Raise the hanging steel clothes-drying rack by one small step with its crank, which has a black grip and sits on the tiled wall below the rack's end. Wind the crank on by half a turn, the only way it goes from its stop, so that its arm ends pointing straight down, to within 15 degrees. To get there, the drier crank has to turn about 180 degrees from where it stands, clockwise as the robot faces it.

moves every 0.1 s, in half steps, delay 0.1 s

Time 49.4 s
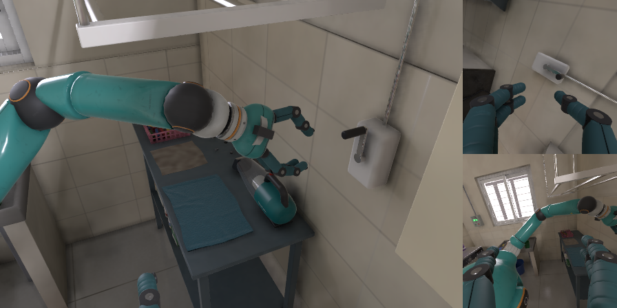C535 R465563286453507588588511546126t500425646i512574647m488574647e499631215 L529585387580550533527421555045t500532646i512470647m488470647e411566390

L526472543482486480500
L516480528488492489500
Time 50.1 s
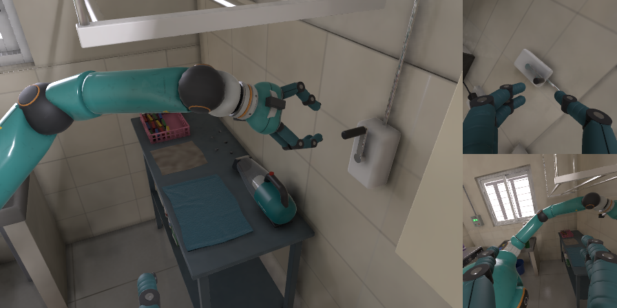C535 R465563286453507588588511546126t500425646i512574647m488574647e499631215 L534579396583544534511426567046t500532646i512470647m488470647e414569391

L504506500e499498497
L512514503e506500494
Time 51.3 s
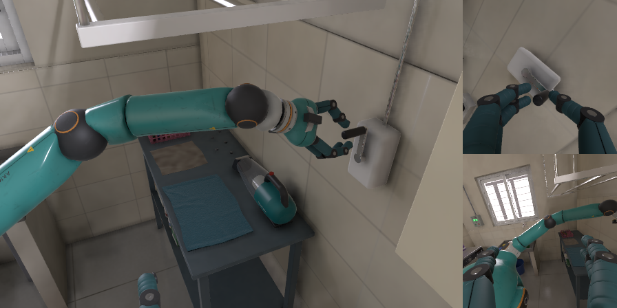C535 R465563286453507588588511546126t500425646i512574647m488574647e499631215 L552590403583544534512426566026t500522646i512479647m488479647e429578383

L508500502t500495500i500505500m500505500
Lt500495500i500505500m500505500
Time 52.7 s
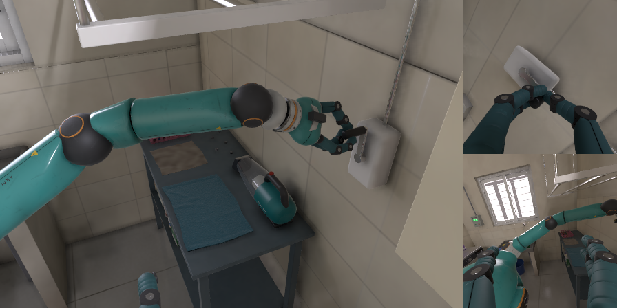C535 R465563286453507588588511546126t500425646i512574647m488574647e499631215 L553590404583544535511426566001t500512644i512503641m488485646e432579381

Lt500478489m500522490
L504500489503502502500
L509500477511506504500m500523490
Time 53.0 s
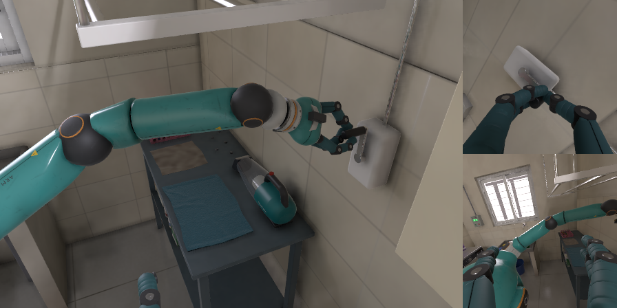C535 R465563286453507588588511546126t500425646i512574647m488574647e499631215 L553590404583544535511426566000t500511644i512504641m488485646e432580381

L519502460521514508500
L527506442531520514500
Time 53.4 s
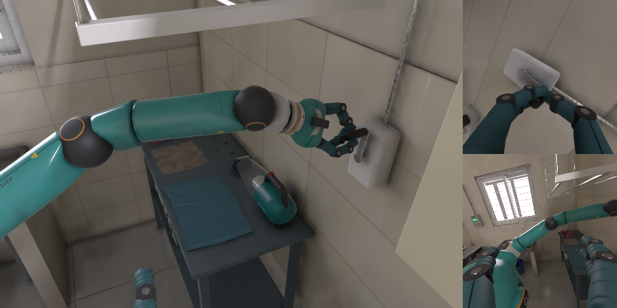C535 R464563287453508588588511546126t500425646i512574647m488574647e499631215 L554590401582543537521416550000t500512644i512505641m488486646e434579378

L540548415554536527500
L534558430556536528500
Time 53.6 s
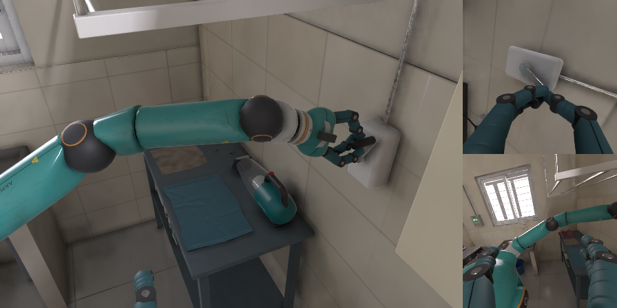C535 R464563287453507588588511546126t500425646i512574647m488574647e499631215 L557592395583542537533410530000t500512644i512505641m488485647e436580375

L527566446556536528500
L521570456556536528500
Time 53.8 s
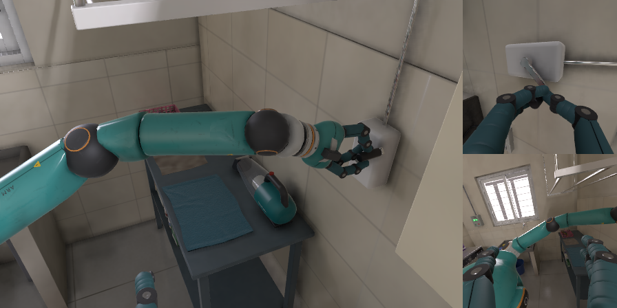C535 R464563286453507588588511546126t500425646i512574647m488574647e499631215 L559595391583542537543410506000t500512644i512505641m488485647e437580373

L516576468556534530500
L511580481556532530500e506512497
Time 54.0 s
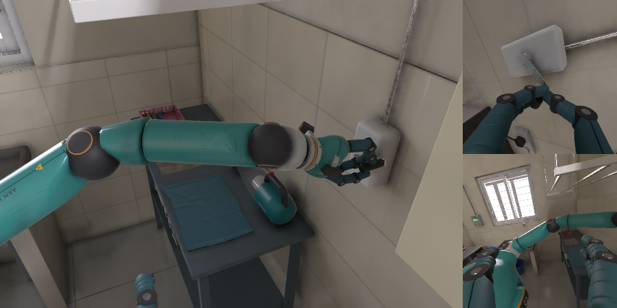C535 R464563286453507588588511546126t500425646i512574647m488574647e499631215 L561600388584541536549415482000t500512644i512505641m488485647e438581373

L504580493555532529500
L500578504555532529500
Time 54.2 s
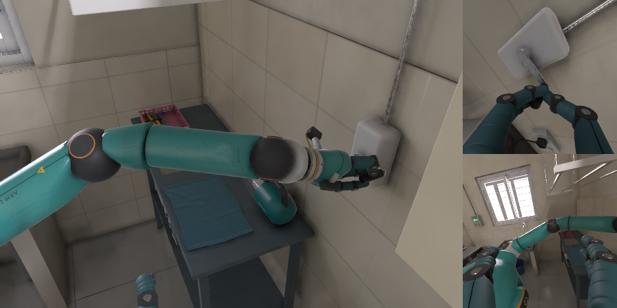C535 R465563286453507588588511546126t500425646i512574647m488574647e499631215 L561605387584541535553426459000t500512644i512505641m488485647e438582373

L495578516556530530500
L489576526556528530500
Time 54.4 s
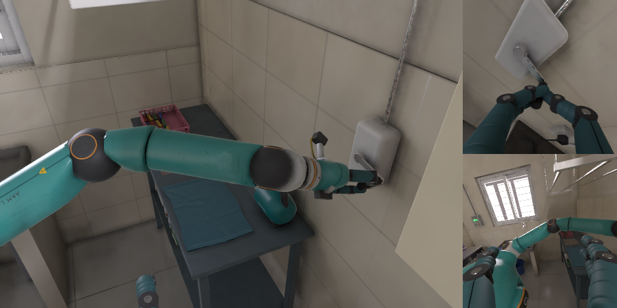C535 R465563286453507588588511546126t500425646i512574647m488574647e499631215 L561610387584541534553442438000t500512644i512506640m488486646e438583374

L486570536556528530500
L481566545557528529500
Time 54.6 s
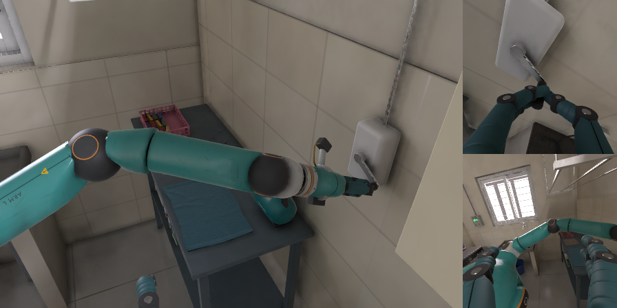C535 R465563286453507588588511546126t500425646i512574647m488574647e499631215 L561613388584541534551457426000t500513644i512506640m488487646e438583375

L479558552557528529500
L474550561557526529500t500475487e486498520
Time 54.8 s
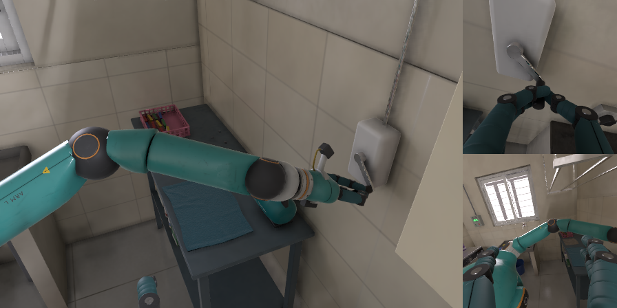C535 R465563285453507588588511546126t500425646i512574647m488574647e499631215 L560618391585541533543484411000t500514645i512508639m488488646e437584377

L471540566557526529500e483492518
L468530571557524529500
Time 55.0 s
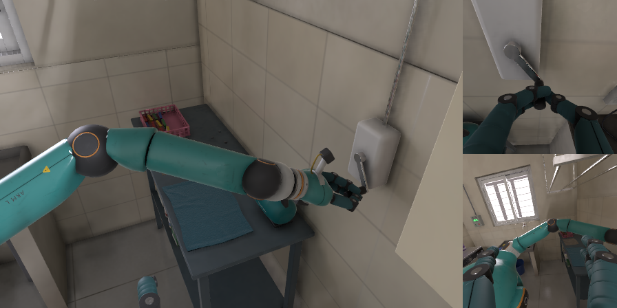C535 R465563285453507588588511546126t500425646i512574647m488574647e499631215 L558621394585542533533507406000t500514645i512508639m488489645e436583378

L467520573553522524500
L469512570545518519500e479504532
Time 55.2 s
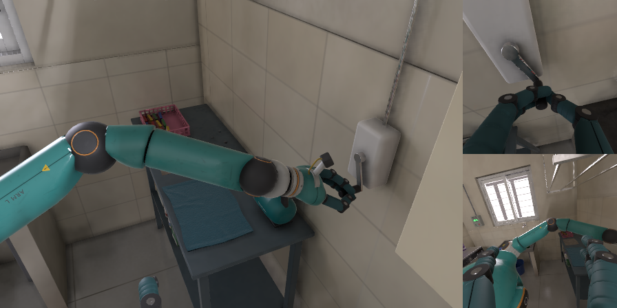C535 R465563285453507588588511546126t500425646i512574647m488574647e499631215 L557623397584543532524524406000t500515645i512509639m488490645e434582379

L470506564533510515500
L475502555523506511500
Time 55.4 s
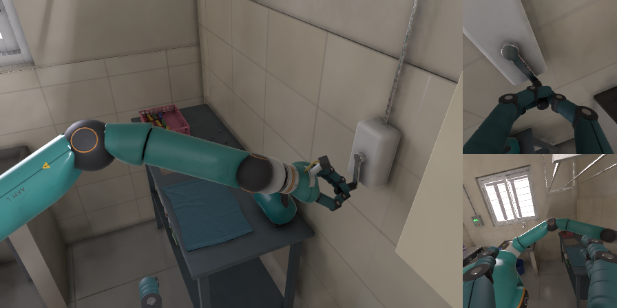C535 R465563285453507588588511546126t500425646i512574647m488574647e499631215 L555624401584543532512544411000t500515646i512509639m488491644e433582382

L478500545514502508500
hold
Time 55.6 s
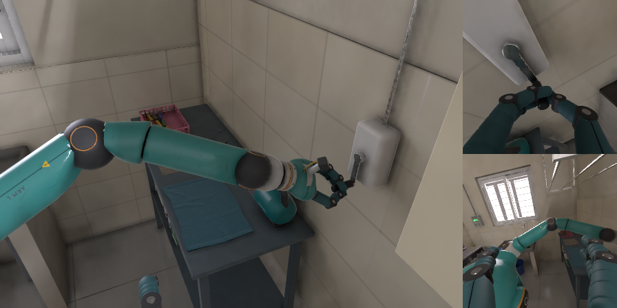C535 R465563285453507588588511546126t500425646i512574647m488574647e499630215 L554624403584543532507550414000t500516646i512510639m488491644e432582382

hold
L483500534t500473486m500513495
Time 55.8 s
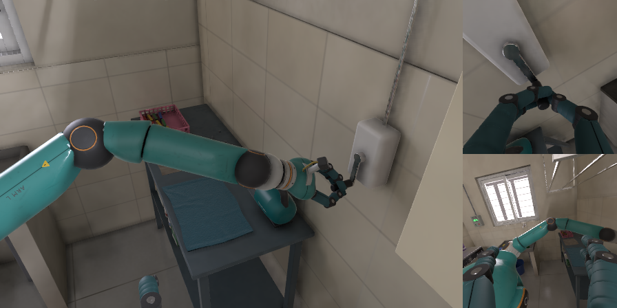C535 R465563285453507588588511546126t500425646i512574647m488574647e499630215 L554624403584544532507551414000t500516646i512510639m488491644e432582382

L488500525t500486495m500506498
L494500515t500501500i500499500m500500501
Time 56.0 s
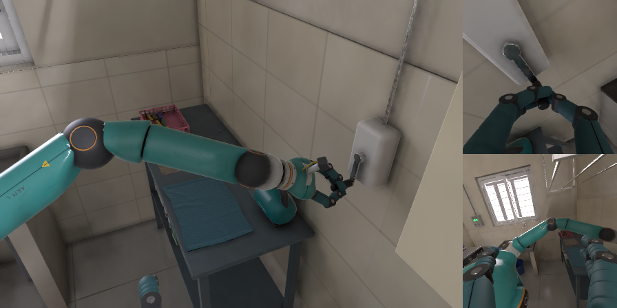C535 R465563285453507588588511546126t500425646i512574647m488574647e499630215 L554624403584544533507551414000t500516646i512510639m488491644e432582382

L499500506t500502500i500498500m500499500
L501502498t500502499i500496501m500497500
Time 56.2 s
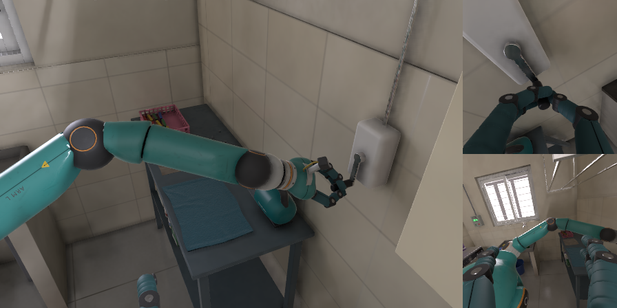C535 R465563286453507588588511546126t500425646i512574647m488574647e499630215 L554623404583544534508551414002t500519647i512510638m488491644e432582382

L492504493t500501499i500494502m500496500
L479502488t500506499i500480505m500489501
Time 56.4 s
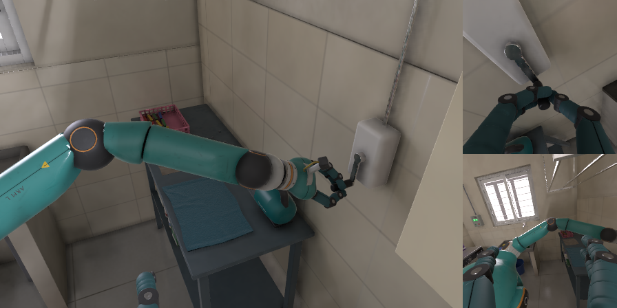C535 R465563286453507588588511546126t500425646i512574647m488574647e499630215 L554624403583544534508551415004t500520646i512508638m488489644e433582381

L462498482t500514499i500462506m500477501
L446492478t500521500i500451505m500472502
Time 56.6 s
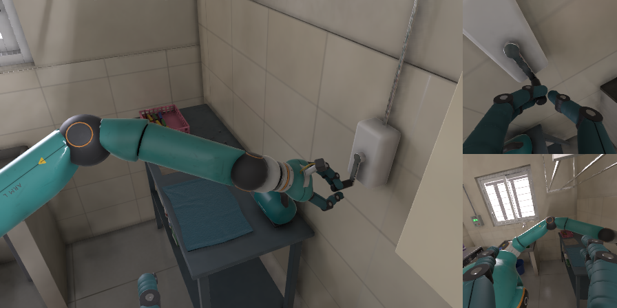C535 R465563286453507588588511546126t500425646i512574647m488574647e499631215 L551623402583544534508551415015t500523646i512499641m488483645e431580382

L430480473i500457502m500479501
L424468467500500500500t500509500i500480501m500490501
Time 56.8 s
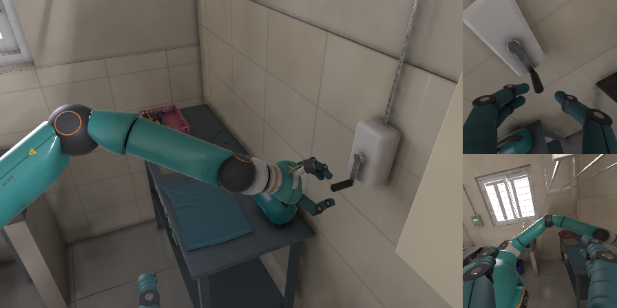C535 R465563286453507588588511546126t500425646i512574647m488574647e499631215 L546623400583544534508551415043t500532646i512476645m488469646e426577385

L428456469i500497501e439452518
Re496500500 L439450474i500505501e445454507
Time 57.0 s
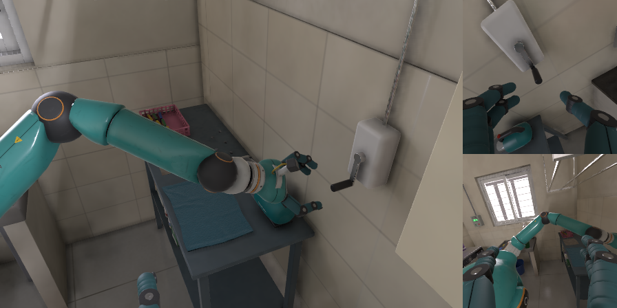C535 R465563286453507588588511546126t500425646i512574647m488574647e499631215 L536618395583543534509551415067t500541646i512455645m488460647e419572389

L457456482
L475480492
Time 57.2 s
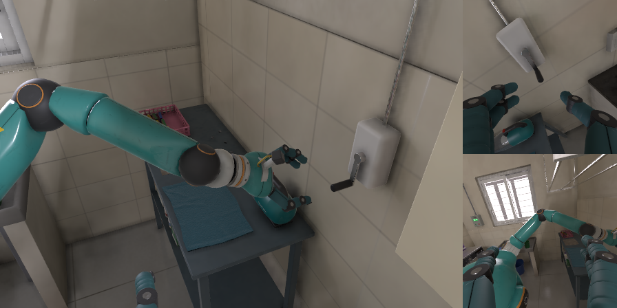C535 R465563286453507588588511546126t500425646i512574647m488574647e499630215 L530612393584543534509551415066t500541646i512458646m488459647e413567390

L490484497
L498494499
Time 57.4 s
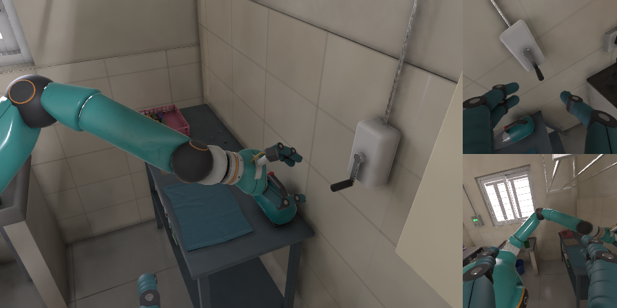C535 R465563286453507588588511546126t500425646i512574647m488574647e499631215 L528610392583543534509551415065t500541646i512459646m488459647e410565390

hold
hold
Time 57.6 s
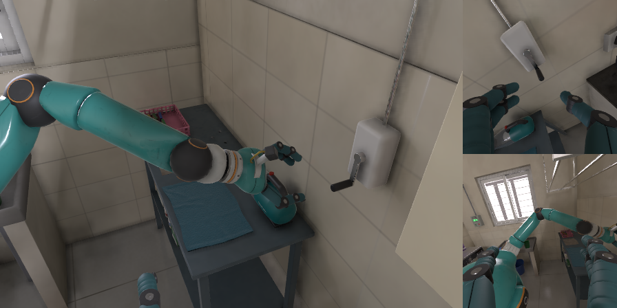C535 R465563286453507588588511546126t500425646i512574647m488574647e499631215 L527610392583544534508551415065t500541646i512459646m488459647e409565390

hold
hold
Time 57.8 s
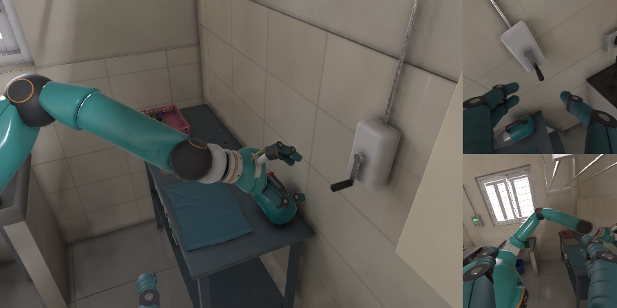C535 R465563286453507588588511546126t500425646i512574647m488574647e499631215 L528610392583544534508551415065t500541646i512459646m488459647e409565390

hold
hold
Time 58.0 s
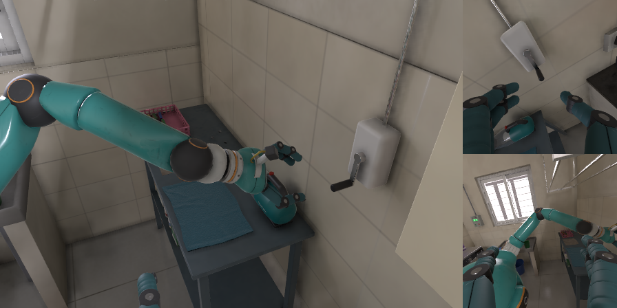C535 R465563286453507588588511546126t500425646i512574647m488574647e499631215 L528610392583544534508551415065t500541646i512459646m488459647e410565390

hold
hold
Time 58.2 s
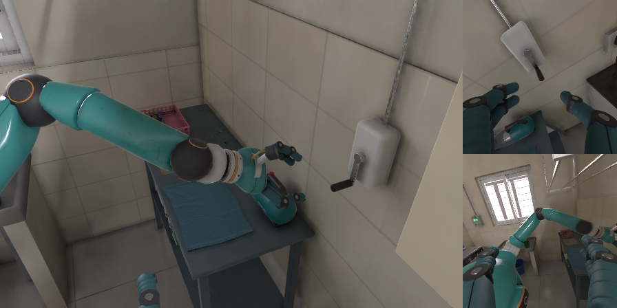C535 R465563286453507588588511546126t500425646i512574647m488574647e499631215 L528610392583544534508551415065t500541646i512459646m488459647e410565390

hold
hold
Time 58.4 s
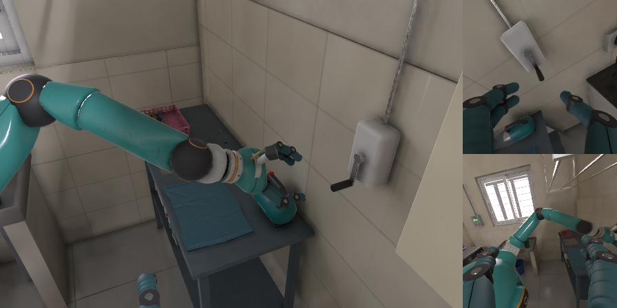C535 R465563286453507588588511546126t500425646i512574647m488574647e499631215 L528610392583544534508551415065t500541646i512459646m488459647e410565390

done
